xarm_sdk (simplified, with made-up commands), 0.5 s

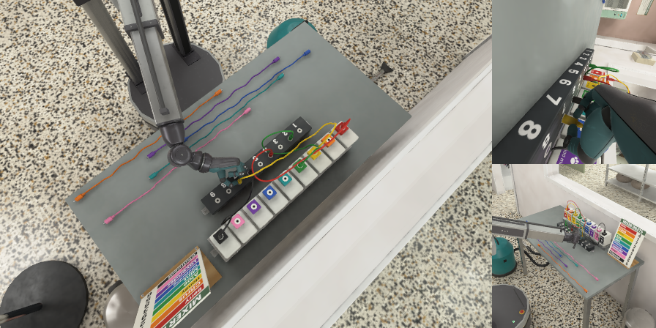R 860 -144 58, 86 2 -51, -3 100 -2, 0, tips 16 34 105, 19 59 104, 7 33 70, -8 29 64, -17 31 56. Base. Camera 1008 -258 948, -20 18 -96, 61 79 2
arm.set_servo_cartesian([860.2, -143.6, 58.3, -178.3, 59.3, -176.7])
arm.set_gripper_position(0)
arm.move_thumb(16.5, 33.6, 105.4)
arm.move_index(19.1, 59.0, 103.6)
arm.move_middle(7.3, 32.5, 69.6)
arm.move_ring(-7.7, 28.7, 64.4)
arm.move_little(-17.0, 30.6, 55.7)
base.move(0.0, 0.0, 0.0)

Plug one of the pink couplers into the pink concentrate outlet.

arm.set_servo_cartesian([802.2, -153.9, 116.7, -176.0, 57.9, -178.7])
arm.set_gripper_position(53)
arm.move_thumb(17.5, 29.1, 104.3)
arm.move_index(17.1, 67.0, 104.6)
arm.move_middle(6.1, 32.5, 80.9)
arm.move_ring(-8.6, 29.6, 73.9)
arm.move_little(-17.2, 31.4, 68.1)
base.move(0.1, 0.0, 0.0)
